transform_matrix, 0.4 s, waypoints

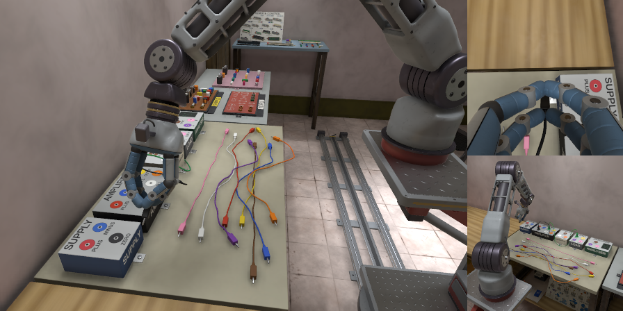R 865 342 160, 12 47 -87, 99 -4 12, 0, tips 18 -4 145, 18 4 146, -18 7 147, -18 -8 147. Base. Camera 659 776 514, 9 -86 -49, -99 -11 2
matrix: -0.022 0.992 0.123 0.865 0.883 -0.039 0.468 0.342 0.469 0.119 -0.875 0.160; gripper: 0.000; thumb: 0.018 -0.004 0.145; index: 0.018 0.004 0.146; middle: -0.018 0.007 0.147; ring: -0.018 -0.008 0.147
base: 0.000 0.000 0.000

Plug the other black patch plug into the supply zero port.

matrix: -0.120 0.988 0.095 0.880 0.976 0.100 0.193 0.340 0.181 0.116 -0.977 0.168; thumb: 0.018 0.027 0.122; index: 0.018 -0.040 0.107; middle: -0.018 -0.038 0.108; ring: -0.018 0.038 0.108
